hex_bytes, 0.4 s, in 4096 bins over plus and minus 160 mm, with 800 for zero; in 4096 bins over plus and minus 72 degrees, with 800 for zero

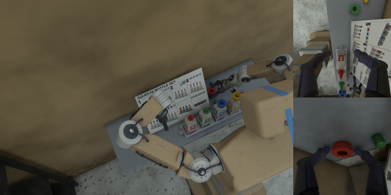R 240 1490 754, -47 87 18, -36 0 -93, 59, tips 0 -38 146, 0 37 147. L -74 1226 453, 0 100 0, -40 0 92, 55, tips 0 36 146, 0 -35 146. Base. Camera 2286, -11 89 44, 99 13 0

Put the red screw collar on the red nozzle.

8008008008008008009D680083B8028007BB7FF800800800800800800906800800800800800800800800800
